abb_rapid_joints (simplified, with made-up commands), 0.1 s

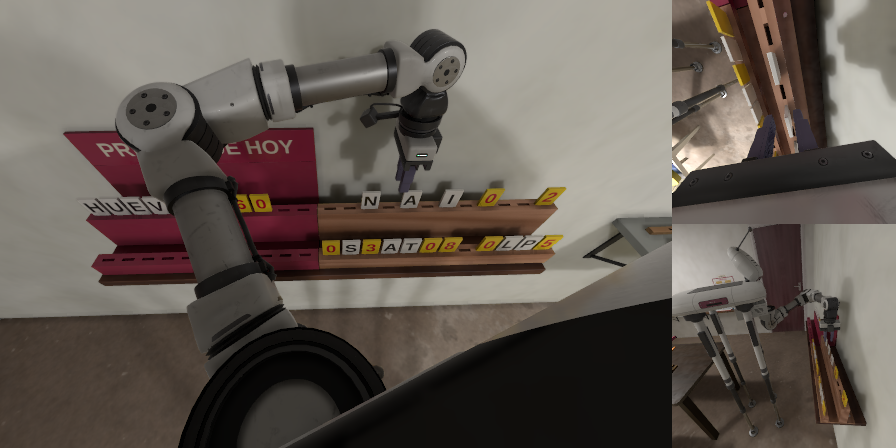R joints -14 109 79 110 68 94 13, 552 -314 1061, -1 0 -100, 93 -37 -1, 26. Torso joints 643. Base. Head -23 52. Camera 239 -29 1428, 56 -24 -79, -39 -92 0
MoveAbsJ [-13.5,109.0,78.7,109.7,67.8,93.5,12.8], v10, fine, tool0;
g_MoveTo 26.1;
Set_torso [643.5];
Set_base [0.0,0.0,0.0];
Set_head [-22.9,52.2];

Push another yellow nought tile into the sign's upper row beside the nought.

MoveAbsJ [-4.7,109.3,80.6,104.7,68.4,93.5,9.3], v400, fine, tool0;
Set_base [0.0,-0.1,0.0];
Set_head [-22.8,52.2];
